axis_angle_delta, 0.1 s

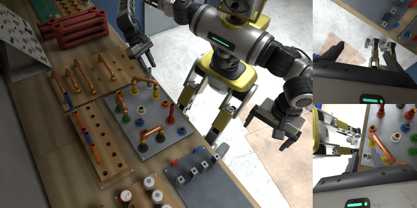R 273 -210 940, -4 59 -81, 100 7 0, 36. L 320 310 1043, 0 0 -100, 0 -100 0, 110. Base. Camera 827 283 1682, -46 -37 -81, -66 75 4

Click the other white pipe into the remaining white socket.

right position: 0.8 -0.1 3.9; rotation: -0.16 -0.03 -0.99 4.4
left position: 0.0 0.0 0.0
base: 0.0 0.0 0.0
